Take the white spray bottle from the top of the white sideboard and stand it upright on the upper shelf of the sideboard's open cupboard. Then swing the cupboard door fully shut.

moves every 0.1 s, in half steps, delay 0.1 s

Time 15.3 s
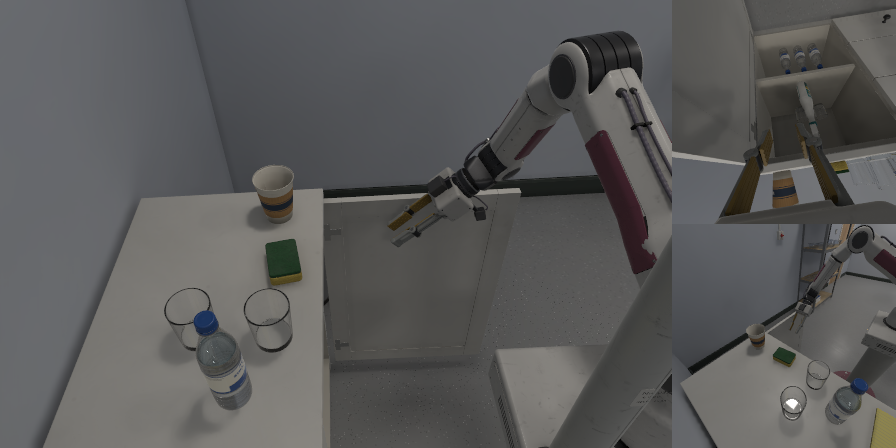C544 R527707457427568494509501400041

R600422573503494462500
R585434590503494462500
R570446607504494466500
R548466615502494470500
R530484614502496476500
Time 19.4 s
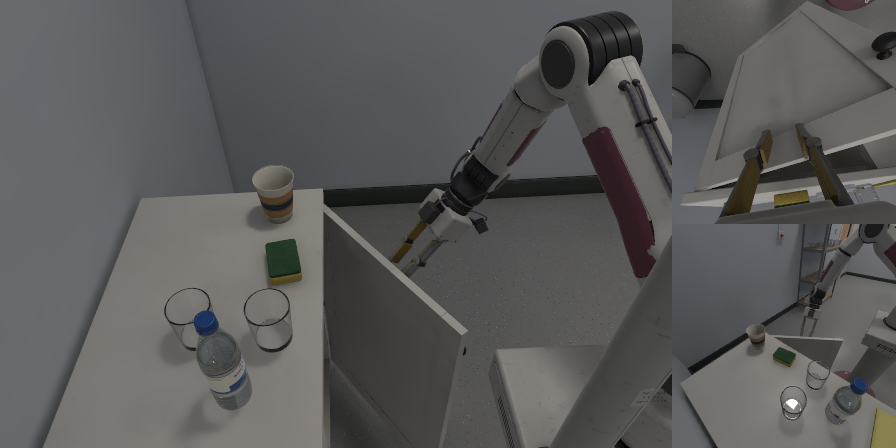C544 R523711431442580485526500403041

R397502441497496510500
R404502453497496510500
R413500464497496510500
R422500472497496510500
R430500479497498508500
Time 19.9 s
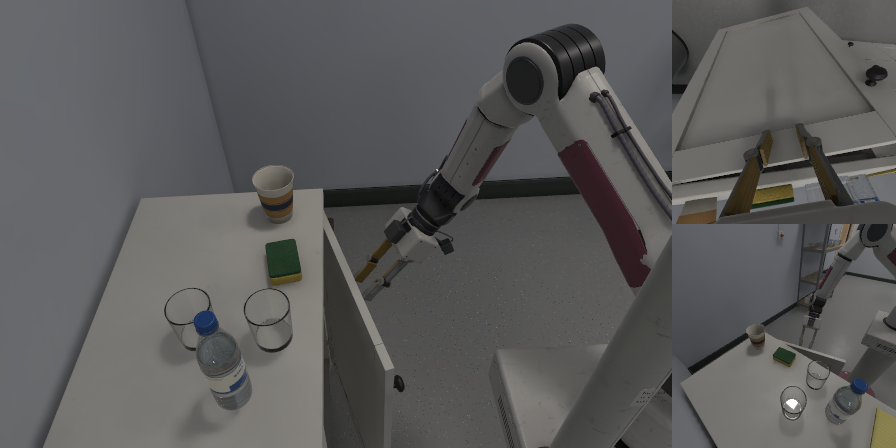C544 R503711420437575480529500404041

R441500484499498508500
R449500490498498506500
R453500491498498506500
R457500493498498506500
R463500493498498506540
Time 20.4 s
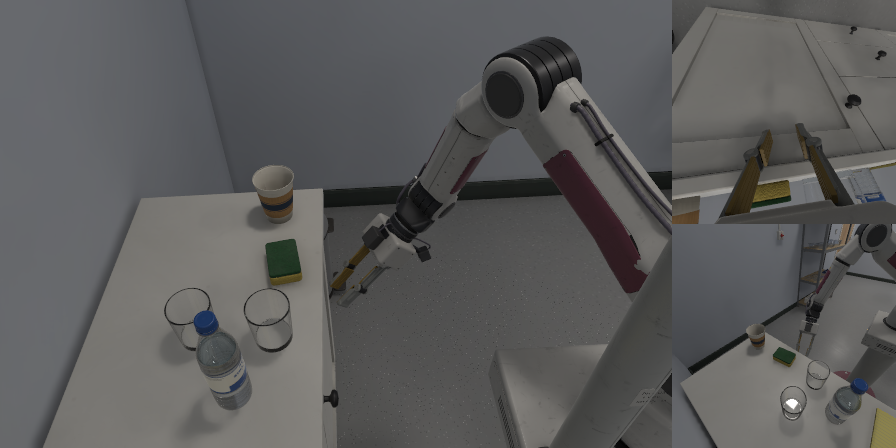C544 R491711417434572478531500405041

R490494497500498504540
R518486499500500502540
R554474500500500502540
R578464500500500500540
R590460501500500500540
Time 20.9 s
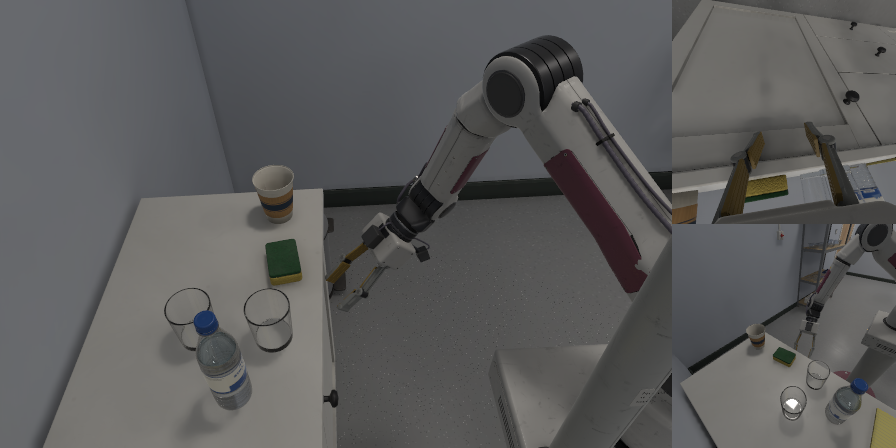C544 R494708416432570478532500405081

R590460499500500500538
R574468501
R554476500
R530486500
hold
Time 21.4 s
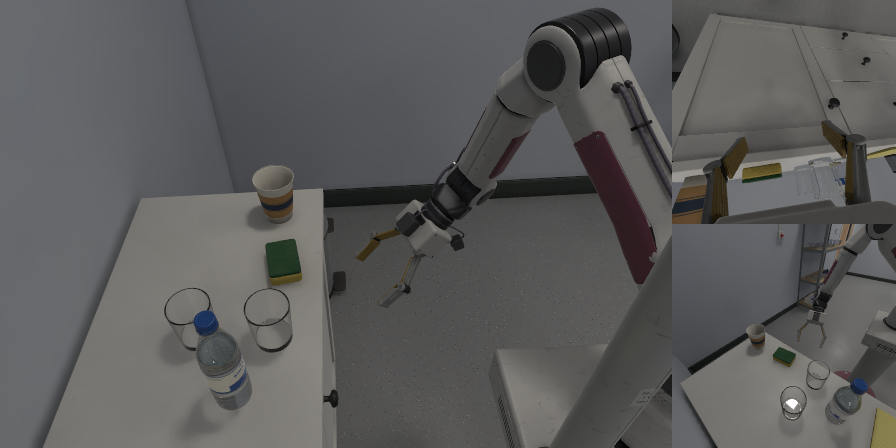C544 R508702417432570478531501405119

hold
hold
hold
hold
hold
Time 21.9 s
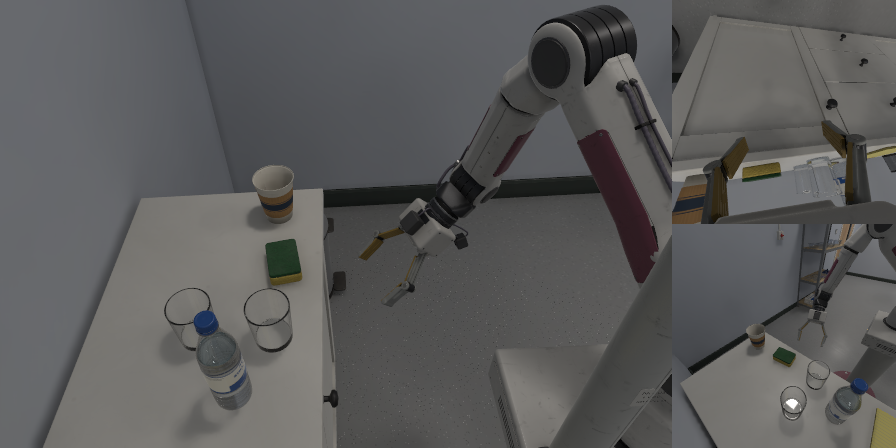C544 R509701416432570478532500405119

hold
hold
hold
hold
hold
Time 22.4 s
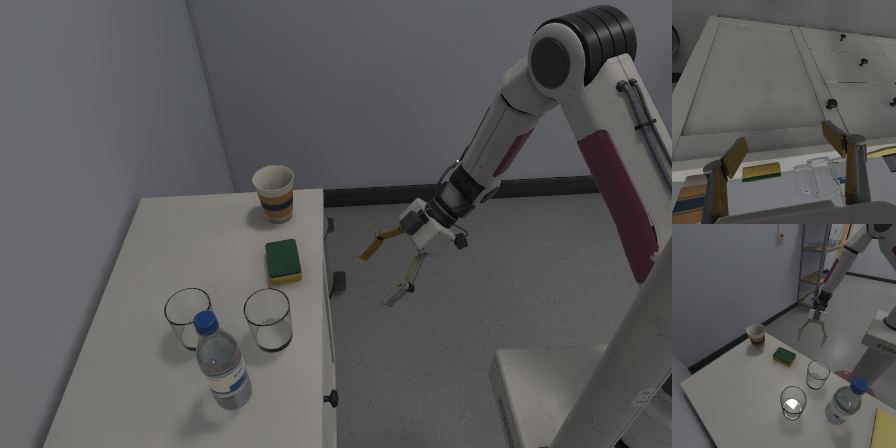C544 R509701416432570478532500405119

done
